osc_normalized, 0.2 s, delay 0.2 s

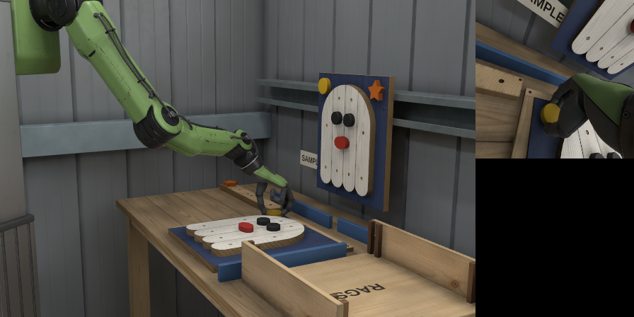R 461 -506 37, 0 -2 -100, 53 -84 2, 37, tips 15 20 124, 24 72 125, 6 73 125, -10 43 56. Base. Camera -963 -1140 486, 87 46 -19, 46 -89 0

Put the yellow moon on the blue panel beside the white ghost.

[0.002, 0.001, -0.004, 0.000, 0.000, 0.000, 0.12, -0.001, -0.034, 0.004, 0.001, 0.027, 0.002, 0.000, 0.021, 0.003, 0.000, 0.000, 0.000, 0.000, 0.000, 0.000]
